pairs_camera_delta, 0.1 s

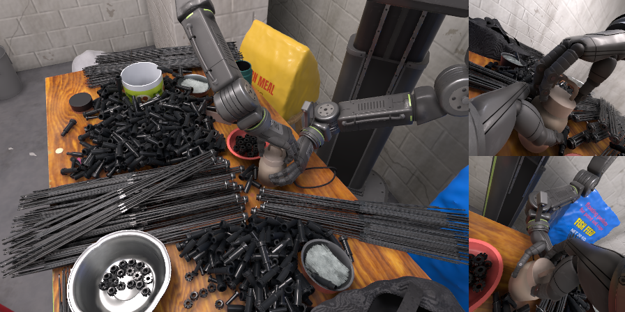R 98 -8 801, -1 65 76, 100 -2 3, 46, tips 13 8 105, 18 67 105, 4 68 105, -11 62 102, -23 62 92. L 91 24 834, -93 31 18, -13 -76 64, 59, tips 12 -5 104, 18 -75 105, 4 -77 105, -10 -78 102, -22 -76 91. Camera 703, 1 -64 -76

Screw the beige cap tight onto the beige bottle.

R: position x=+2 y=+3 z=+3 rotation rx=-0.1 ry=+17.9 rz=+21.2 grip=-15 thumb thumb_x=+3 thumb_y=+47 thumb_z=-17 index index_x=-1 index_y=-28 index_z=-8 middle middle_x=+0 middle_y=-16 middle_z=-5 ring ring_x=+1 ring_y=-7 ring_z=-1 little little_x=+0 little_y=+1 little_z=+0 | L: position x=+0 y=+1 z=+0 rotation rx=+0.1 ry=-0.1 rz=+0.1 grip=-15 thumb thumb_x=+3 thumb_y=-48 thumb_z=-15 index index_x=+0 index_y=+26 index_z=-3 middle middle_x=+0 middle_y=+15 middle_z=-2 ring ring_x=+1 ring_y=+8 ring_z=+0 little little_x=+1 little_y=+0 little_z=+0
